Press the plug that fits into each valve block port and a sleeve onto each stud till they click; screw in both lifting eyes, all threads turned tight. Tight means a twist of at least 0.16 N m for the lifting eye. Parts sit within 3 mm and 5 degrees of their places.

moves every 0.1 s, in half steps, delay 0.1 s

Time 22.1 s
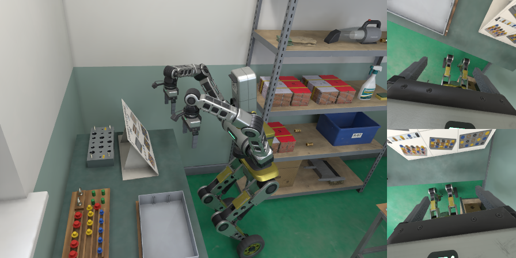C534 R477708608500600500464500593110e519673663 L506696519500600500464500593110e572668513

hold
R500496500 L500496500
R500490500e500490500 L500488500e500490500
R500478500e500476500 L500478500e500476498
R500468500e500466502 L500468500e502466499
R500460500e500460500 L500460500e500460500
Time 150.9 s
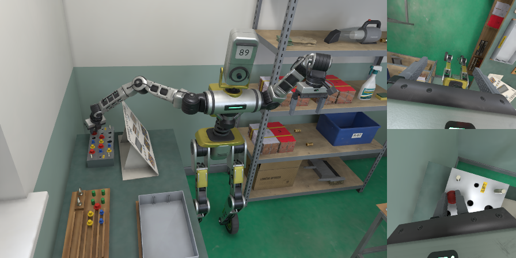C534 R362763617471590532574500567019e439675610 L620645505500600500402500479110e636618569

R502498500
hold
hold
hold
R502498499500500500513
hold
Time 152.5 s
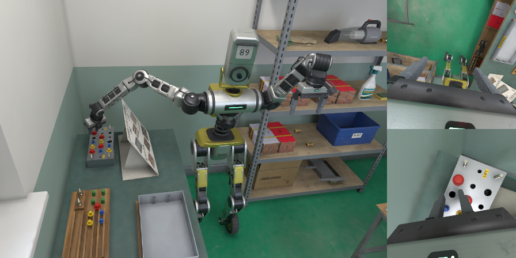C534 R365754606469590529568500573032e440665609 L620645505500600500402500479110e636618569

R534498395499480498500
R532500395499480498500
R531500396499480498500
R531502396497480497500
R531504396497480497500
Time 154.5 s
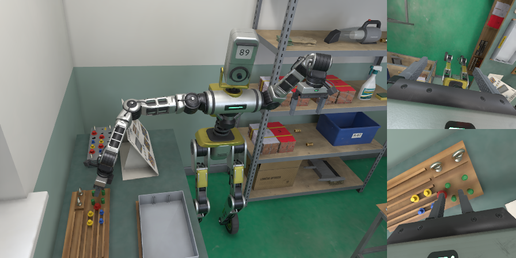C534 R403759488467594499497500600032e435683558 L620645505500600500402500479110e636618569

R533514399499480498500e540540419
R530514411499482498500e545530425
R524514426500484500500e547524433
R517518447500490500500
R510516465500494500500
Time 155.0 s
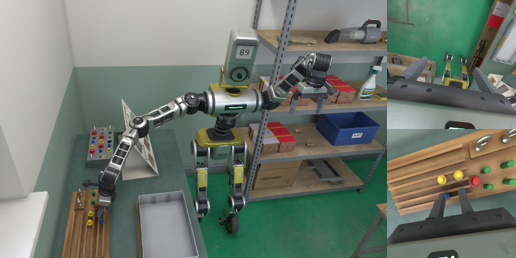C534 R411763465470595495481500598032e446694537 L620645505500600500402500479110e636618569

R504512484
R499508494
R498504500
hold
hold
hold
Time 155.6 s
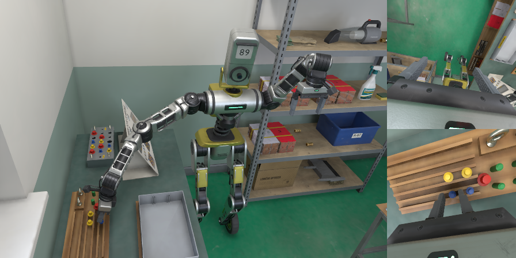C534 R412766461470595494479500598032e451697531 L620645505500600500402500479110e636618569

R500502500
R500510500
R502518500498500500500
R502522500
R500522500
R500514500
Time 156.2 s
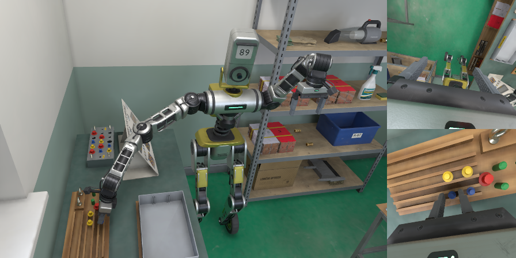C534 R412769461470595493479500598032e452698531 L620645505500600500402500479110e636618569

hold
R500500500
hold
R500500500500500500468
hold
R500500500
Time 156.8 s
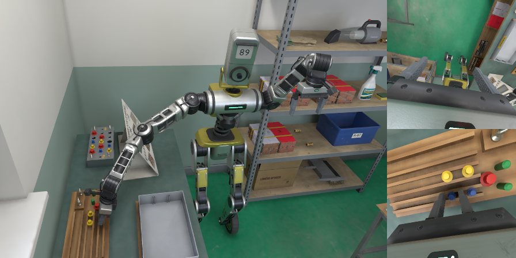C534 R412771461470595493479500598021e452699530 L620645505500600500402500479110e636618569

hold
R500496500
R500482500
R499464504500502500500
R495456530500514500500
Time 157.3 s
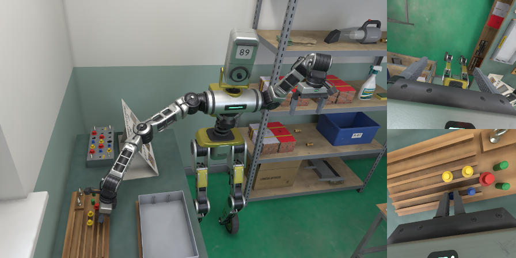C534 R412768461470595493479500598012e452698531 L620645505500600500402500479110e636618569

R489458561500528500500
R483464588500538500500
R481470602500542498500
R481476611502542499500
R481480613502544499500
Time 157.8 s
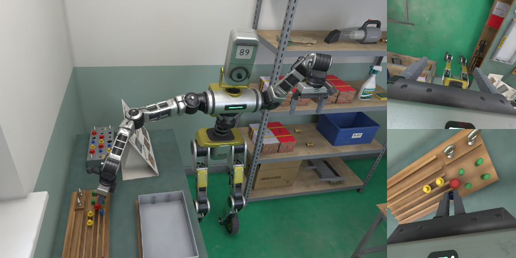C534 R408758482469595502509501600012e439690547 L620645505500600500402500479110e636618569

R481482611500544498500
R481484611500544498500
R483486613502544499500e486460573
R483488613502544500500e493462572
R483490611500544500500
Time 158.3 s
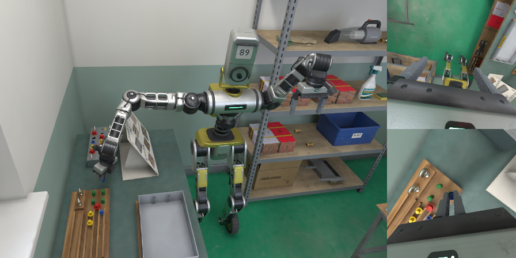C534 R403753512473595514548500588012e433677568 L620645505500600500402500479110e636618569

R481490611500544498500
R481488611500544498500
R484490609500542500500
R484492609502542500500
R484492609502544499500
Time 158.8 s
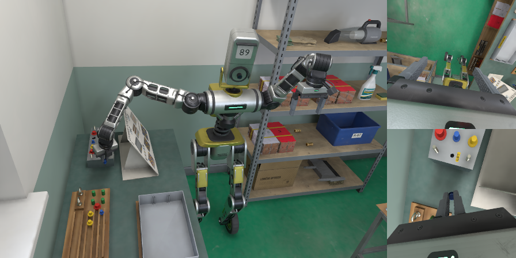C534 R399751542481595524579501561012e434666586 L620645505500600500402500479110e636618569

R484494609500544498500e517482558
R482496609500542500500
R482498607500542500500
R484498607500542500500
R484500607500542500500
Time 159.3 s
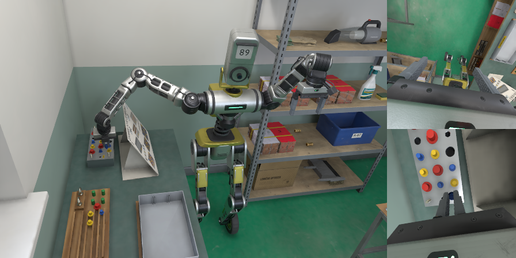C534 R394749569491595529596500528012e438660601 L620645505500600500402500479110e636618569

R484504607500542500500
R482508607502542500500
R483512603502542500500e510520533
R486518591500538500500
R490524574500532500500
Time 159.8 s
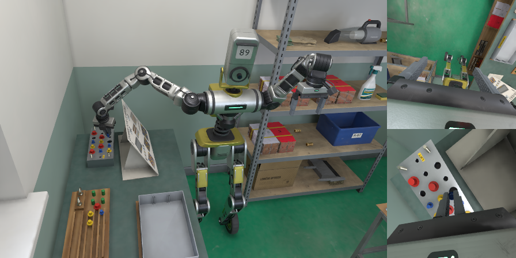C534 R389752601505595530599500484012e442661611 L620645505500600500402500479110e636618569

R492526550502522500500
R496526526500514500500
R498520510500506500500
R499512504
hold
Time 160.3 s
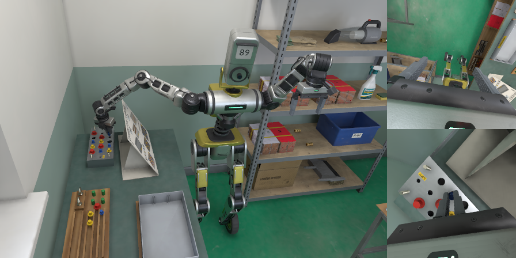C534 R388758611510595529595500469012e442668614 L620645505500600500402500479110e636618569

hold
hold
R500508500
R500516500
R500520500
R500520500
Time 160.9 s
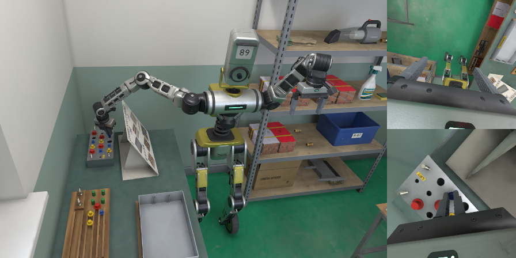C534 R388759611510595529595500469012e441670613 L620645505500600500402500479110e636618569

R500522502
R500520502
R500518502
hold
R500508502
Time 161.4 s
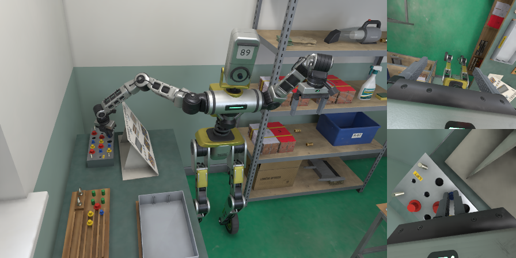C534 R388763611509595529595500469012e440672613 L621645505500600500402500479110e636618569

R498498500
R498496500
hold
hold
R500500500
hold
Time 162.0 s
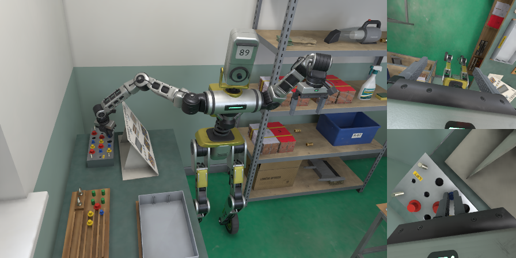C534 R388763611510595529595500469012e441671613 L620645505500600500402500479110e636618569

hold
hold
R500500500500500500521
hold
hold
hold
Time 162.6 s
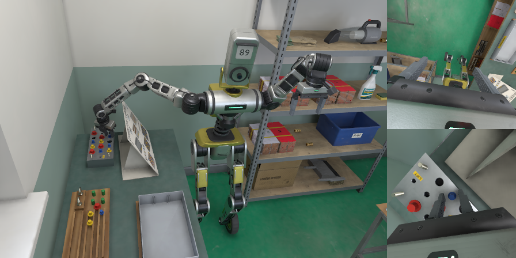C534 R388763611510595529595500469033e441671613 L620645505500600500402500479110e636618569

R500494500
R500478500
R500466490500496500500
R503466464500486500500
R506472434500476500500
R510482410500472500500
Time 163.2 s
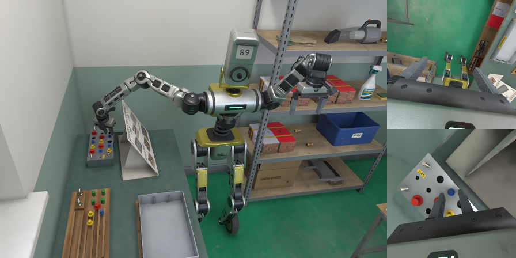C534 R388758609509595530596500472033e441667613 L620645505500600500402500479110e636618569

R511490398500470500500
R512496392500468500500
R512498390500468500500
R512502390500470500500
R510504389500468500500
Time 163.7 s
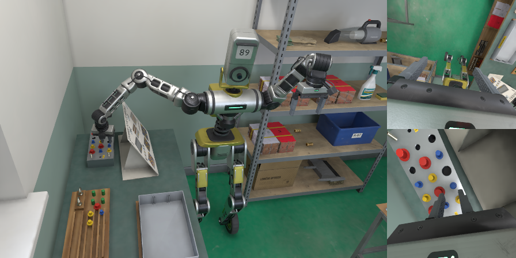C534 R391754580499595531600500503033e438663603 L620645505500600500402500479110e636618569

R510504389500468500500
R512506392500468500500e484524447
R512506392500468500500e485530443
R512506390500470500500e488532439
R510508389500470500500
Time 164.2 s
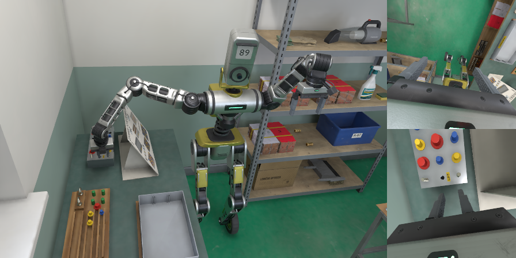C534 R395755549490595530595500532033e433668587 L620645505500600500402500479110e636618569

R510510389498468500500
R512512392500468500500
R512512390500468500500
R512512390500468500500
R512512390500468502500
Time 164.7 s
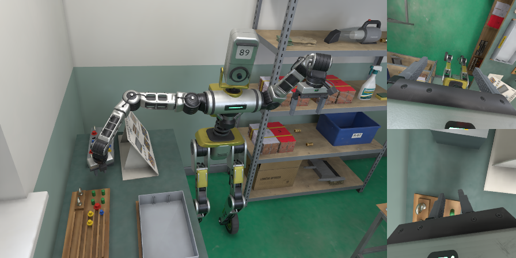C534 R398758519482595525581499559033e433679567 L620645505500600500402500479110e636618569

R512516390498468501500
R511518396498470500500
R510516408500472500500
R508516426500478502500
R505518448498484501500
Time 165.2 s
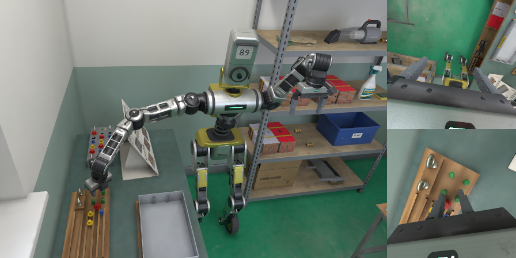C534 R401762491476595519561499579033e441691544 L620645505500600500402500479110e636618569

R501516469
R499512487500496502500
R499508496
hold
hold
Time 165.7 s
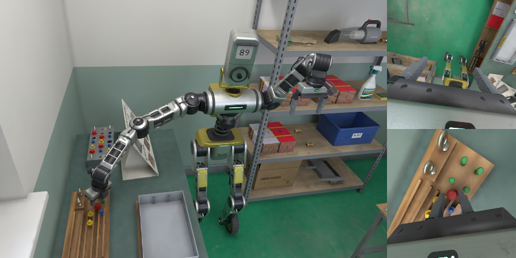C534 R402766483474595517554500584033e446695537 L620645505500600500402500479110e636618569

hold
R500510500
R500520498
R503524497
R502522499
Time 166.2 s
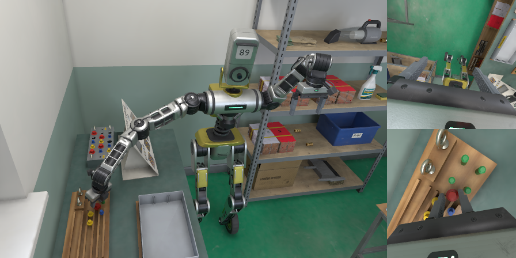C534 R402769482474595517554500584033e447696536 L620645505500600500402500479110e636618569

R500512500
hold
R500500500
hold
R500500500500500500468
hold
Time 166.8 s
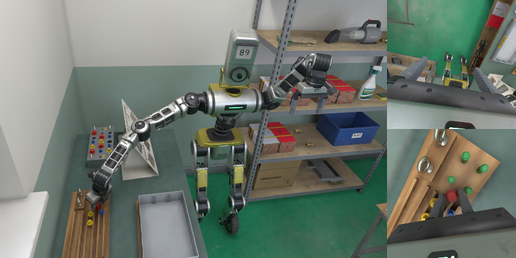C534 R402771482474595517554500584033e448698535 L620645505500600500402500479110e636618569

hold
hold
R500498500
R500482500
R499462504500502500500
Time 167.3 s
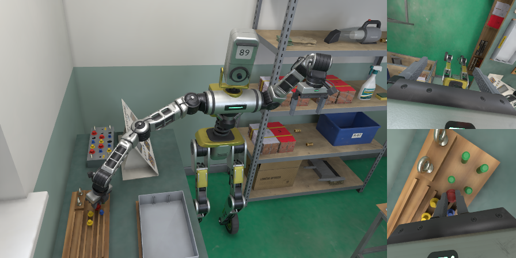C534 R402770482474595517554500584020e448697535 L620645505500600500402500479110e636618569

R498448524500512500500
R494444550500522500500
R492450574500528498500
R490460592500532498500
R490468600500532498500
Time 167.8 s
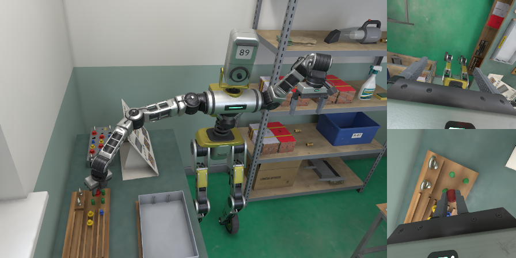C534 R401757495477595521568501574020e439689547 L620645505500600500402500479110e636618569

R491474603500532498500
R491478605500532498500e480458584
R489482604502532499500e487466579
R489486604502534499500
R491488605500534500500
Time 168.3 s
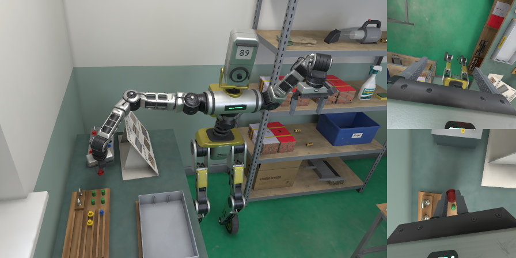C534 R399751520483595526585500553020e432678570 L620645505500600500402500479110e636619569

R490490607500532500500
R489490604500532498500
R489492602500532498500
R489496602500532500500e515478565
R491498605500530500500e515486563
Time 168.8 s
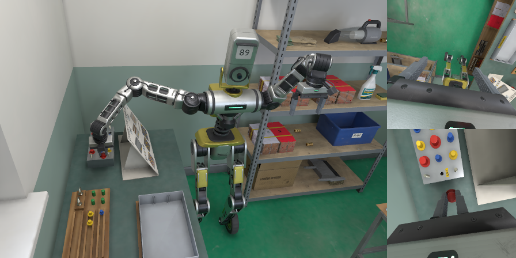C534 R395748551493595530598500522020e434668590 L620645505500600500402500479110e636618569

R491498603500530500500
R491502603500532500500
R489506602500532500500
R489510602500532500500
R490514600502530500500
